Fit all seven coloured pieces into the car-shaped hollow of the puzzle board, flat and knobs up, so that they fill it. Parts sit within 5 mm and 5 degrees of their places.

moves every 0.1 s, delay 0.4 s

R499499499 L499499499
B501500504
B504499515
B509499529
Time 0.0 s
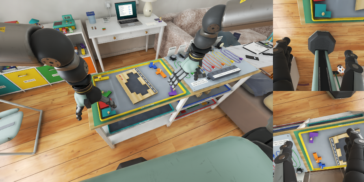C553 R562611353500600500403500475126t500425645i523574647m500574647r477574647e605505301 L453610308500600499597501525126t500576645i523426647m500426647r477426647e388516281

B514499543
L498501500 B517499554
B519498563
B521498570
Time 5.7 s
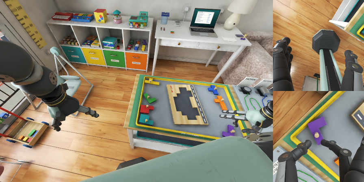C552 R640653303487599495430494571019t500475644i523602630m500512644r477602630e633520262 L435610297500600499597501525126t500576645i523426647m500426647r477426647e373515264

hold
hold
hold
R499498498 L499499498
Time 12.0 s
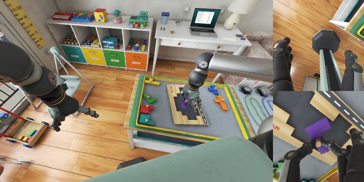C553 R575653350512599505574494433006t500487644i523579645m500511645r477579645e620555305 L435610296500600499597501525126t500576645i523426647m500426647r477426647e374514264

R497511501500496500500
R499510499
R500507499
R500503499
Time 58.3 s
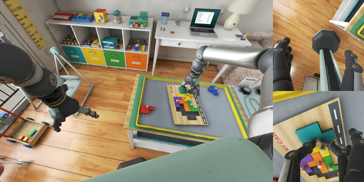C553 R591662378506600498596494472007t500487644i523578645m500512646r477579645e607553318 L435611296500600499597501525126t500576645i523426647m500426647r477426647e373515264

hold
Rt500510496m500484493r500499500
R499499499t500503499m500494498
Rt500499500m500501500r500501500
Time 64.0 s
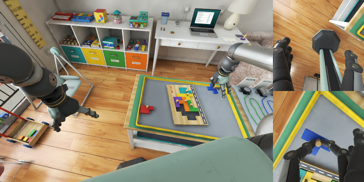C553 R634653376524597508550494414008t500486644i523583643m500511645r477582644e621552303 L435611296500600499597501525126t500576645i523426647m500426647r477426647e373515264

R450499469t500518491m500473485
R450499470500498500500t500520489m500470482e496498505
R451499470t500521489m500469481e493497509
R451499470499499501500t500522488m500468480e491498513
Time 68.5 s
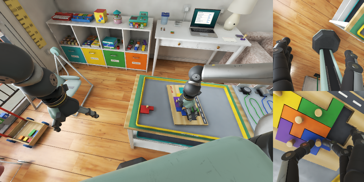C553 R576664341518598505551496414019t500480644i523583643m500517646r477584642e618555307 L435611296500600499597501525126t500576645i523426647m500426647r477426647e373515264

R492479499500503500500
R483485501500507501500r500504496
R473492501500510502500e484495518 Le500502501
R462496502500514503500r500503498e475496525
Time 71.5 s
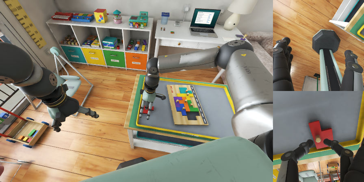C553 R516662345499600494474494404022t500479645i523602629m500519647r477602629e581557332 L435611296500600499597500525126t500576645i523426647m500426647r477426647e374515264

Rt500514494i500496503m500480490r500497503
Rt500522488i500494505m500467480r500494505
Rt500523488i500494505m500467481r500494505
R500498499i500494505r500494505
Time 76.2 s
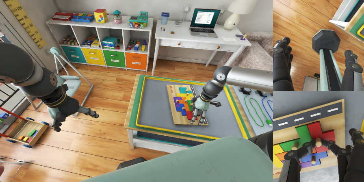C552 R590664333499600494483494402006t500487644i523578645m500511645r477578645e631555287 L435611296500600499597501525126t500576645i523426647m500426647r477426647e373515264

Rt500516492i500499500m500475487
R499500499t500506498i500499500m500491497
Rt500499500i500501500m500500501
Ri500501500m500501500
R500500499t500499500
R500499499t500499500m500500499
Rt500497500m500502499
Rt500492501i500508496m500506500r500508496
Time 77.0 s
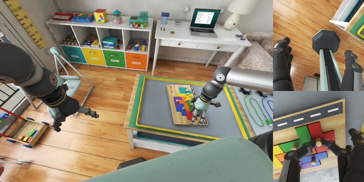C552 R591664333499600494483494402009t500486644i523578645m500513646r477578645e631555288 L435611296500600499597501525126t500576645i523426647m500426647r477426647e373515264

R499497499t500491501i500514492m500508500r500515491
R499495499t500489501i500514492m500506501r500519488
R499490499t500495501i500513491r500516490
R500482499t500497501i500511492m500502501r500512492
R500469499t500496500i500509493m500505500
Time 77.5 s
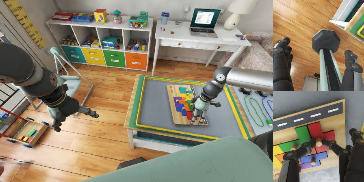C552 R591664333499600494483494402013t500484644i523580644m500515645r477579645e631555288 L435611296500600499597501525126t500576645i523426647m500426647r477426647e373515264

R499461499t500493500m500508500r500503497
R499464500t500490500i500504497m500511500
R500471502r500503497
R501476503
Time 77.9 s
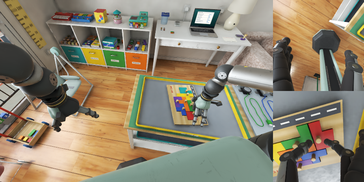C553 R591660333499600494483494402028t500476645i523596634m500521646r477599632e632554286 L435611296500600499597501525126t500576645i523426647m500426647r477426647e373515264

R500477503r500504496e500494501
R500482504r500504496e498490504 Le500499501
R500487505e497489505
R501487506e497488506 Le500500500
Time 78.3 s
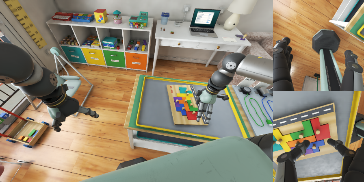C552 R591644334499600494483494402047t500467645i523603629m500532647r477599632e634552283 L435611296500600499597501525126t500576645i523426647m500426647r477426647e373515264

R502488506e496488505
R502489506e497490505
R502491509
R504494515
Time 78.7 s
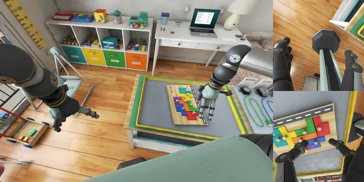C552 R591638336499600494483494402049t500466645i523603629m500533647r477600632e633549284 L435612296500600499597501525126t500576645i523426647m500426647r477426647e373516264

R505498518
R504499517e493494513
R503499512
R502498506
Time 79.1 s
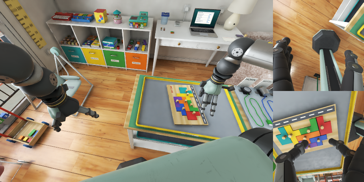C552 R592634339500600494483494402050t500466645i523603629m500533647r477600632e632546285 L435611296500600499597501525126t500576645i523426647m500426647r477426647e373515264

R500498503
hold
hold
hold
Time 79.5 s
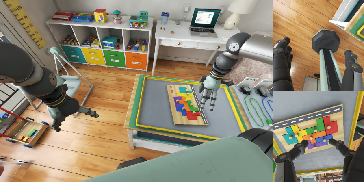C553 R595633347500600493483493402050t500466645i523603629m500533647r477600632e629542290 L435610296500600499597501525126t500576645i523426647m500426647r477426647e373515264

hold
hold
hold
hold
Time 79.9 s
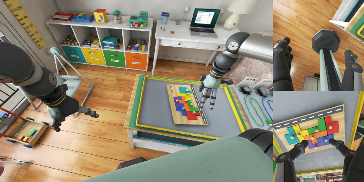C552 R595633348500600494483494402050t500466645i523603629m500533647r477600632e629542291 L435610296500600499597501525126t500576645i523426647m500426647r477426647e373515264

hold
hold
hold
hold
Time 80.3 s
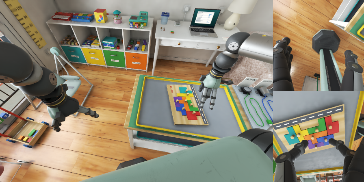C552 R595633348500600494483494402050t500466645i523603629m500533647r477600632e629542291 L435610296500600499597501525126t500576645i523426647m500426647r477426647e373515264

hold
hold
hold
hold
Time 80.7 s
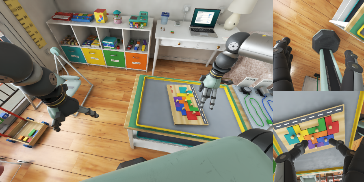C552 R595633348500600494483494402050t500466645i523603629m500533647r477600632e629542291 L435610296500600499597501525126t500576645i523426647m500426647r477426647e373515264

done
